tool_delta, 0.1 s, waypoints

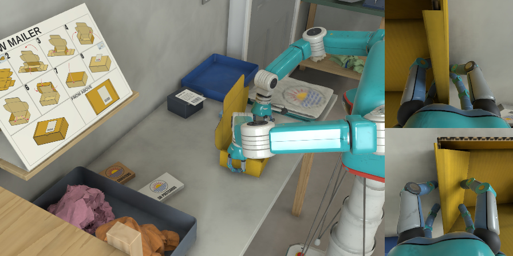R 275 1021 1389, -4 99 -10, -94 -7 -32, 61, tips 0 -36 123, 37 0 123, 0 38 123, -36 0 123. L 177 1059 1188, 0 100 0, 32 0 -95, 11, tips 0 6 118, 18 0 117, 0 -18 117, -5 0 119. Base. Camera 1868, 1 59 81, 100 -1 0

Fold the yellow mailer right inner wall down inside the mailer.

R498500501500501501498t500500500i499500500m500498500r500500500 L502500513499502500489t500487491i480500489m500514494r526500480 B500500500
